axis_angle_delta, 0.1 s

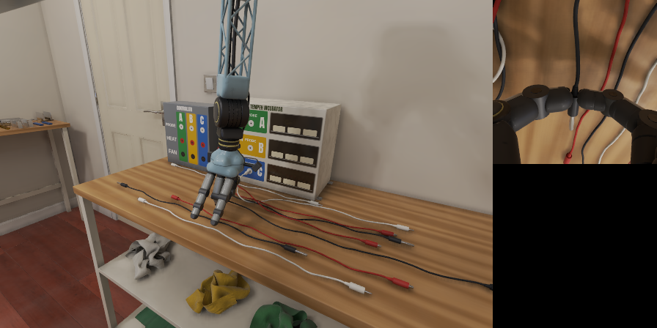R 584 78 858, -1 7 -100, -98 -18 0, 4, tips 0 -15 156, 30 123 158, 0 12 158, -30 124 157. Camera 39 -326 1222, 81 49 -33, 53 -85 3

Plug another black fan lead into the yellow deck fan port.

position: 0.0 0.0 0.0; gripper: 0.0; thumb: 0.0 1.9 -1.2; index: 0.0 0.4 -0.4; middle: 0.0 -3.0 -2.1; ring: 0.0 0.2 -0.2
